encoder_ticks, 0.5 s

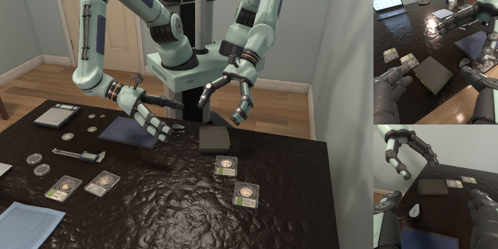R joints 48 28 -3 105 -96 -79 145, 554 -440 81, 60 69 -40, 77 -63 6, 152, tips 0 -91 177, 15 91 178, -15 91 178. L joints -36 51 -2 95 70 18 -26, 598 -295 93, 25 -73 -63, -95 -30 -4, 116, tips 0 70 177, 15 -69 178, -15 -69 178. Torso joints 359. Camera 1291 -773 590, -74 39 -55, 47 88 -1
2590,2364,2015,3241,950,1148,3699,152,0,-91,177,15,91,178,-15,91,178,1643,2628,2028,3131,2840,2256,1752,116,0,70,177,15,-69,178,-15,-69,178,359

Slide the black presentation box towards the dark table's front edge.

2603,2441,2037,3139,921,1039,3725,152,0,-91,177,15,90,178,-15,90,178,1741,2657,2237,3144,2984,1961,1751,116,0,70,176,15,-69,178,-15,-69,178,358
